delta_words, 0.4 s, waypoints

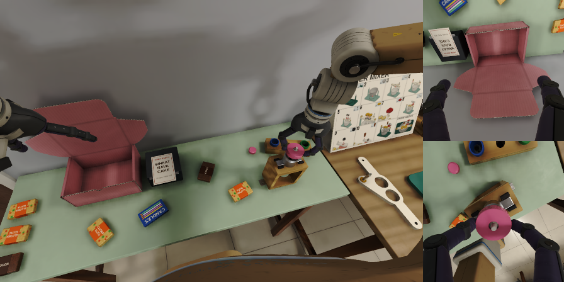R 258 499 346, -1 100 0, 94 1 -34, 45, tips 0 -31 146, 0 31 146. L -350 359 268, -6 94 33, -98 0 -19, 126, tips 0 75 146, 0 -74 147. Base. Camera 691, 0 80 61, 100 0 0

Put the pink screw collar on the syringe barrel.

R left 1 down 8 near 1 tipaway 0 close 15t500518495i500475493 L left 1 tipaway 0 B500500500
